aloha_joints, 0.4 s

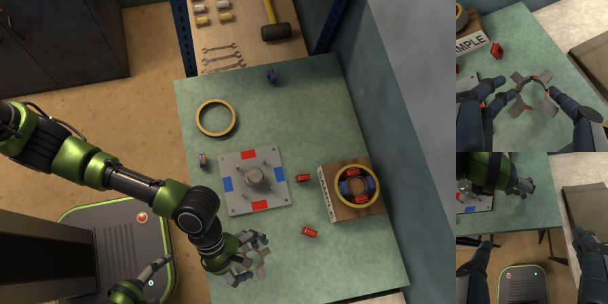R joints 2 -42 130 49 -61 59, 341 -155 129, 64 0 -77, 0 -100 0, 126, tips 0 -75 146, 12 74 147, -12 74 147. L joints -33 6 87 38 -61 66, 528 -123 81, 60 -24 -77, -51 -85 -13, 57, tips 0 34 146, 12 -50 147, -12 -31 149. Torso joints 772. Base. Camera 468 -118 982, 6 28 -96, 98 -20 0
[-0.583, 0.102, 1.513, 0.657, -1.073, 1.155, 0.46, 0.000, 0.034, 0.146, 0.012, -0.050, 0.147, -0.012, -0.031, 0.149, 0.035, -0.735, 2.270, 0.855, -1.060, 1.025, 1.00, 0.000, -0.075, 0.146, 0.012, 0.074, 0.147, -0.012, 0.074, 0.147, 0.772, 0.000, 0.000, 0.000]

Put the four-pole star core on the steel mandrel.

[-0.370, 0.067, 1.588, 0.769, -1.306, 0.896, 0.34, 0.000, 0.027, 0.145, 0.012, -0.050, 0.147, -0.012, -0.020, 0.147, 0.030, -0.737, 2.272, 0.854, -1.056, 1.028, 1.00, 0.000, -0.075, 0.146, 0.012, 0.074, 0.147, -0.012, 0.074, 0.147, 0.773, 0.000, 0.000, 0.000]
